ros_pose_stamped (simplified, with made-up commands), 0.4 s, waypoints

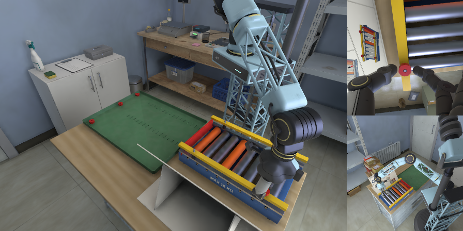R 440 693 130, -4 -2 -100, -95 -31 5, 33, tips 0 -29 176, 30 122 160, 0 27 178, -30 121 160. Base. Camera 860 931 715, -30 -74 -60, -93 38 0
pose: {position: {x: 0.4401, y: 0.6926, z: 0.1295}, orientation: {x: 0.811, y: -0.585, z: -0.010, w: 0.022}}
gripper: {position: 0.0334}
thumb: {thumb_x: 0.0000, thumb_y: -0.0294, thumb_z: 0.1758}
index: {index_x: 0.0303, index_y: 0.1216, index_z: 0.1596}
middle: {middle_x: 0.0000, middle_y: 0.0273, middle_z: 0.1780}
ring: {ring_x: -0.0303, ring_y: 0.1213, ring_z: 0.1597}
base: {forward: 0.0000, left: 0.0000, turn_left: 0.000}

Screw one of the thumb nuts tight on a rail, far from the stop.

pose: {position: {x: 0.4399, y: 0.6926, z: 0.1298}, orientation: {x: 0.905, y: -0.424, z: -0.006, w: 0.023}}
gripper: {position: 0.0202}
thumb: {thumb_x: 0.0000, thumb_y: -0.0213, thumb_z: 0.1758}
index: {index_x: 0.0303, index_y: 0.1239, index_z: 0.1575}
middle: {middle_x: 0.0000, middle_y: 0.0192, middle_z: 0.1780}
ring: {ring_x: -0.0303, ring_y: 0.1239, ring_z: 0.1572}
base: {forward: -0.0001, left: 0.0001, turn_left: 0.000}
